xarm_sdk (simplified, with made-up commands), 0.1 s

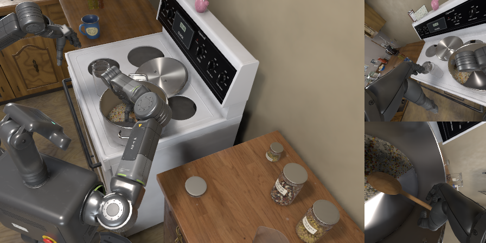R 463 -62 109, -48 -13 -87, 45 -89 -12, 17, tips 17 24 107, 17 70 108, 6 44 74, -10 40 66, -22 39 60. L 462 194 392, 0 0 -100, -100 0 0, 96, tips 15 12 123, 21 -106 124, 4 -106 125, -13 -107 122, -28 -104 102. Camera -290 -473 1112, 63 18 -76, 34 -94 6
right.set_servo_cartesian([462.6, -62.3, 108.5, -172.1, 28.9, 30.7])
right.set_gripper_position(155)
right.move_thumb(17.4, 24.1, 106.7)
right.move_index(17.0, 69.6, 107.6)
right.move_middle(6.5, 43.6, 74.3)
right.move_ring(-10.1, 40.4, 65.8)
right.move_little(-21.6, 39.0, 59.8)
left.set_servo_cartesian([461.8, 194.4, 391.8, 179.9, -0.1, -90.0])
left.set_gripper_position(850)
left.move_thumb(15.1, 12.0, 123.1)
left.move_index(21.1, -105.6, 124.2)
left.move_middle(4.0, -106.2, 125.3)
left.move_ring(-12.5, -106.9, 121.5)
left.move_little(-28.1, -104.4, 102.2)

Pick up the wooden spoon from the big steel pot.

right.set_servo_cartesian([464.5, -61.9, 113.0, -172.1, 28.7, 30.7])
right.set_gripper_position(150)
right.move_thumb(17.4, 24.2, 106.7)
right.move_index(16.7, 70.2, 107.5)
right.move_middle(6.5, 43.6, 74.4)
right.move_ring(-10.1, 40.3, 65.8)
right.move_little(-21.4, 39.1, 59.9)
left.set_servo_cartesian([461.8, 194.3, 391.8, 179.9, 0.0, -90.0])
